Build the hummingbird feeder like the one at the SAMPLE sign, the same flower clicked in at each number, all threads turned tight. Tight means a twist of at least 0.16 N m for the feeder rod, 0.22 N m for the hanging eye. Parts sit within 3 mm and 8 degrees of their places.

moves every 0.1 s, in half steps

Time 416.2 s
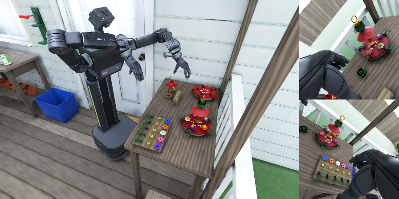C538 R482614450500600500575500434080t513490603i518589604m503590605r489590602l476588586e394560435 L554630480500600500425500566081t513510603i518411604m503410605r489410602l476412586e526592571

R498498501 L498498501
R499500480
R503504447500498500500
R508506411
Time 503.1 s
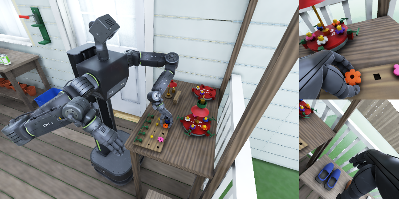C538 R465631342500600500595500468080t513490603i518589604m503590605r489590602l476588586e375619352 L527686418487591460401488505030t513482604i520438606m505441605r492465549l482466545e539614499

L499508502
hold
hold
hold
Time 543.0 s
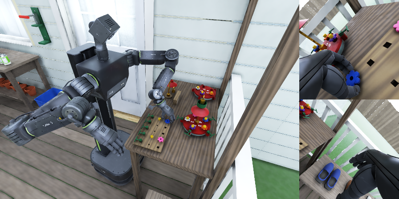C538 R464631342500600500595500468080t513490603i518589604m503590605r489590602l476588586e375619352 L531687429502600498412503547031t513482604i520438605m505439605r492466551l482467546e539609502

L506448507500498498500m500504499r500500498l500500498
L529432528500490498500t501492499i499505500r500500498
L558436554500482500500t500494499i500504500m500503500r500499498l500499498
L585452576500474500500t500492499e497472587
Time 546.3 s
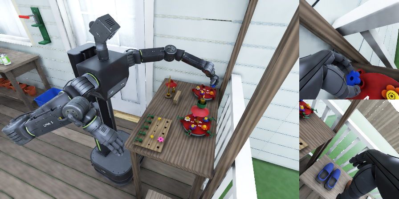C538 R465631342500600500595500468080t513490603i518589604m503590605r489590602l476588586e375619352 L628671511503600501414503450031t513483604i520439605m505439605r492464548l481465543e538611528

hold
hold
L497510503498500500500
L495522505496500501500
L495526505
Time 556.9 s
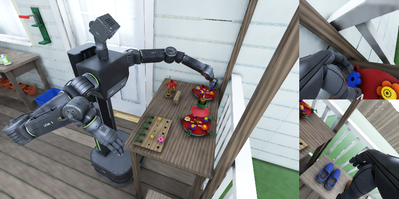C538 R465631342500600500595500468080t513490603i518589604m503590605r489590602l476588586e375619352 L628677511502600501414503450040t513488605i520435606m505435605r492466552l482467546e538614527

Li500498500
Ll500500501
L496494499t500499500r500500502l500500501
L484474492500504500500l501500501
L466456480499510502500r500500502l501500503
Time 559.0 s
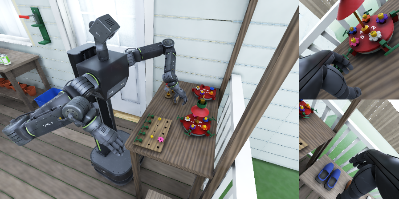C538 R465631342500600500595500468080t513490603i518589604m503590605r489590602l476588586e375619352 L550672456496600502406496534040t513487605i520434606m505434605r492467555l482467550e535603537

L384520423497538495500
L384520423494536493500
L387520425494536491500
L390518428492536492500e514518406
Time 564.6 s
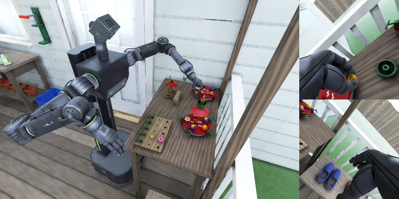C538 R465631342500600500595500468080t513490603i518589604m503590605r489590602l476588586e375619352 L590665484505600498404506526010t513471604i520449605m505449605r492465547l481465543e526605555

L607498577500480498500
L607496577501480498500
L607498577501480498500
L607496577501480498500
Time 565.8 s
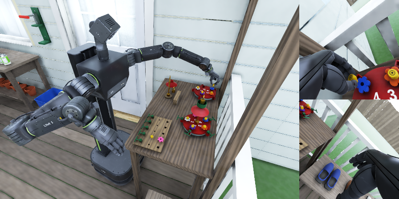C538 R465631342500600500595500468080t513490603i518589604m503590605r489590602l476588586e375620352 L629668512506600500400506502010t513471604i520449605m505449605r492465547l481465543e535609540

hold
hold
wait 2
L496498499
hold
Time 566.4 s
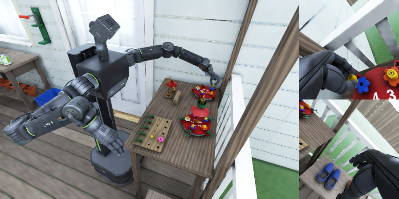C538 R465631342500600500595500468080t513490603i518589604m503590605r489590602l476588586e375619352 L629669511506600500400506502010t513471604i520449605m505449605r492465547l481465543e535609540

hold
hold
L494506499499498488500
L489512499499498480500
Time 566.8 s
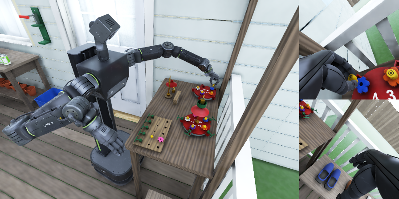C538 R465631342500600500595500468080t513490603i518589604m503590605r489590602l476588586e375619352 L629669511510600500401510502010t513471604i520449605m505449605r492465547l481465543e534609541

L487516499497500480500
L490516500e494518518
L494518499e498520507
L498516500500500498500e501510498
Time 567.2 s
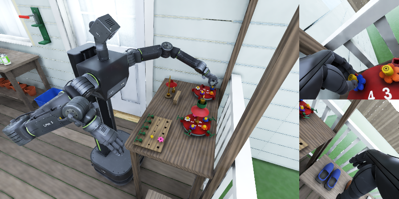C538 R465631342500600500595500468080t513490603i518589604m503590605r489590602l476588586e375620352 L627673511517599499401517502010t513471604i520449605m505449605r492465547l481465543e532611545

Le505506495
hold
hold
hold
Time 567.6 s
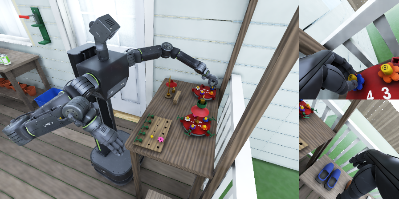C538 R465631342500600500595500468080t513490603i518589604m503590605r489590602l476588586e375619352 L628673511517599499402517502010t513471604i520449605m505449605r492465547l481465543e533612545

hold
L498508500
L498514500
L498512500
hold
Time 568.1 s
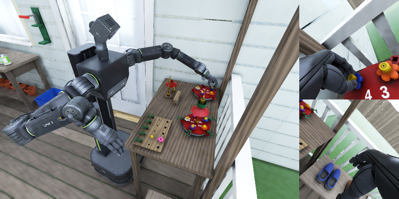C538 R465631342500600500595500468080t513490603i518589604m503590605r489590602l476588586e375619352 L628675511517598499402517502009t513471604i520449605m505449605r492465547l481465543e533613544

hold
hold
Lt500497499i500502499m500502499
Lt501500500i500501500m500501500
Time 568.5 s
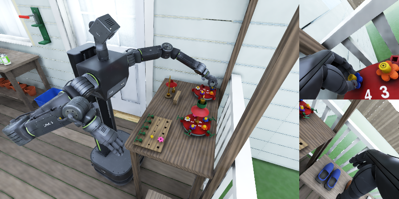C538 R465631342500600500595500468080t513490603i518589604m503590605r489590602l476588586e375619352 L628675511517598499402517502010t513471604i520449605m505449605r492465547l481465543e533613544

Lt500501500i500499500m500499500
Lt500502500i500498500m500498500
Lt500503500i500498500m500498500
Lt500504500i500497500m500497500
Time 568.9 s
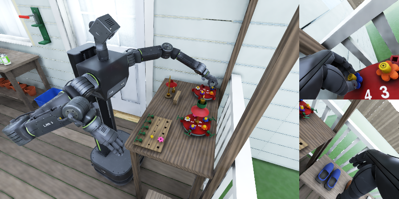C538 R465631342500600500595500468080t513490603i518589604m503590605r489590602l476588586e375619352 L628675511517598499402517502013t512472603i520446605m505446605r492465547l481465543e533613544

Lt500512501i500492500m500491500r500501503l501502502
Lt500521501i500487500m500486500l500501502
Lt500524501i500489500m500489500r500502504l500501504
Lt500523500r500500505l500501503
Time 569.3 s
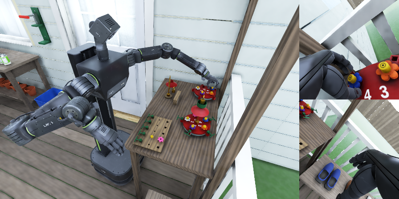C538 R465631342500600500595500468080t513490603i518589604m503590605r489590602l476588586e375619352 L628676511517599499401517502046t512492604i520434605m505433605r492467551l481466546e533613544

Lt500504500r500500504l500500502
Lt500495500r500499503l500500501
Lr500500502l501500501
Ll501500501
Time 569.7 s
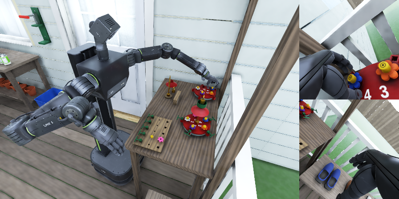C538 R465631342500600500595500468080t513490603i518589604m503590605r489590602l476588586e375619352 L628676511517599499402517502045t512490604i520433605m505432605r492466555l482467548e533613544

Ll500500501
Ll500500501
Ll500500501
hold
L490484494l500500501
L479460482500502500500
L459446461500506502500
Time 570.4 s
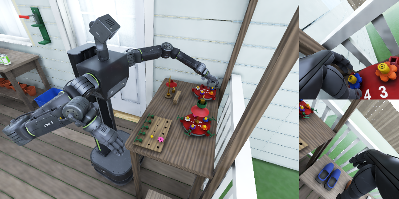C538 R465631342500600500595501468080t513490603i518589604m503590605r489590602l476588586e375619352 L627673510517598499402517502045t513490604i520433605m505432605r492466556l482467550e532612546

L436452433500508502500
L419462413501510504500e489474515
L410468403501510504500e495476505
L408470401501512504500e500480498
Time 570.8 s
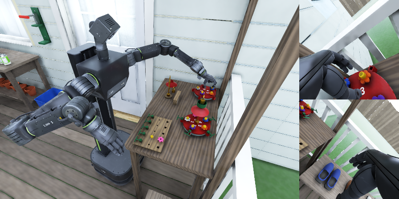C538 R465631342500600500595500468080t513490603i518589604m503590605r489590602l476588586e375619352 L614665496516599498402516508045t513490604i520433605m505432605r492466556l482467550e530607549

L406472402499512504500e502484493
L406472404499512506500e506482484
L406474404499512506500e510480475
L408474401501512506500e514478466
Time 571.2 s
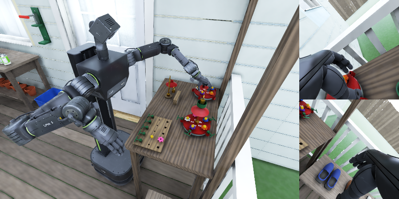C538 R465631342500600500595501468080t513490603i518589604m503590605r489590602l476588586e375619352 L597660478514599498402514514045t513490604i520433605m505432605r492466556l482467550e530604547

L408472401501512504500e518476454
L408472401501512504500
L406472402499512504500
L406472402499512506500
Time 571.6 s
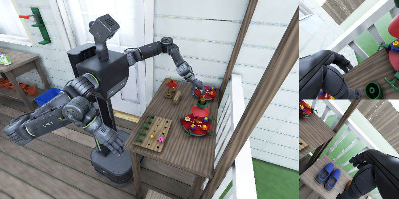C538 R465631342500600500595501468080t513490603i518589604m503590605r489590602l476588586e375619352 L581655460512599497403512522045t513490604i520433605m505432605r492466556l482467550e533600539

L408472403501510506500e517470428
L408472403501510506500e512454415
L408472403501512504500e504442408
L408480403501512504500e496436402
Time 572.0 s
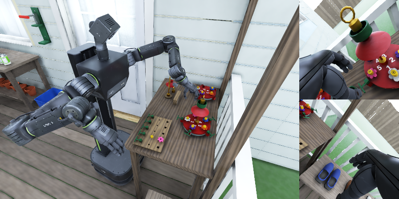C538 R465631342499600500595501468080t513490603i518589604m503590605r489590602l476588586e375619352 L564650442509600497404509528045t513490604i520433605m505432605r492466556l482467550e536592525

L409494405501512504500e493452397
L412516408501510504500e490464391
L416540411501510504500e489482389
L419558415501510504500e489502389
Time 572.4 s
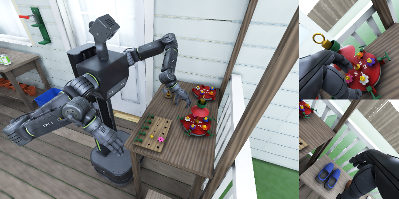C538 R464631342500600500595500468080t513490603i518589604m503590605r489590602l476588586e375619352 L548652425507600498406507534045t513490604i520433605m505432605r492466556l482467550e534585505

L420566417499510504500e490524391
L420568417499510502500e486536394
L420568417499510502500e482546395
L420568417500510502500e474548395
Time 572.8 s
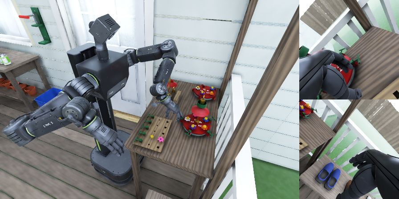C538 R465631342500600500595500468080t513490603i518589604m503590605r489590602l476588586e375619352 L534665409505600498408505540045t513490604i520433605m505432605r492466556l482467550e532590485

L420568419500510502500e469554400
L426562426499510502500e466554412
L437550437499508502500e473562432
L458534457499506502500e486560460
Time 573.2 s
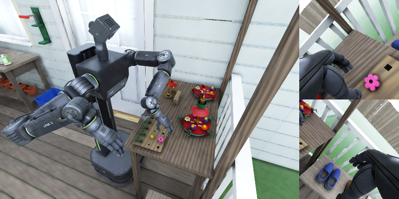C538 R464631342500600500595500468080t513490603i518589604m503590605r489590602l476588586e375619352 L520676395503600499411503545045t513490604i520433605m505432605r492466556l482467550e526600469

L478518479
hold
hold
hold
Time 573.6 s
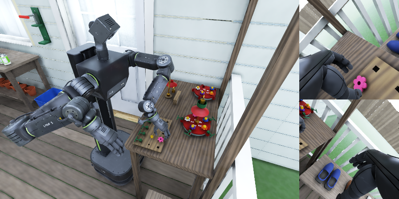C538 R465631342500600500595500468080t513490603i518589604m503590605r489590602l476588586e375619352 L518679392502600499411503546045t513490604i520433605m505432605r492466556l482467550e525605467

hold
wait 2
L501498504
L501498506
hold
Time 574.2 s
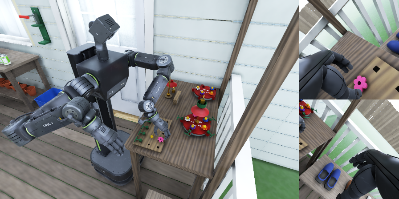C538 R465631342500600500595500468080t513490603i518589604m503590605r489590602l476588586e375619352 L518679392502600499411503546045t513490604i520433605m505432605r492466556l482467550e525604467

L501498504
hold
hold
L499516502e501522498
L499534502e501538494
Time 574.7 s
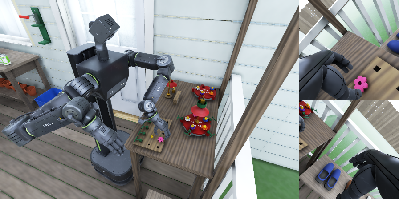C538 R464631342500600500595500468080t513490603i518589604m503590605r489590602l476588586e375619352 L518679392502600499411503546045t513490604i520433605m505432605r492466556l482467550e526605467

L500544502e501546496
L500540502e501544498
L499526502e499530496
hold
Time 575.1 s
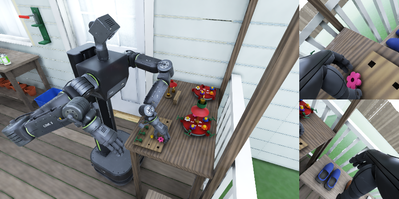C538 R465631342500600500595500468080t513490603i518589604m503590605r489590602l476588586e375619352 L518687392502600499411502546045t513490604i520433605m505432605r492466556l482467550e526612467

L499504502
hold
Lt500500501
Lt500497501i500503500m500502500
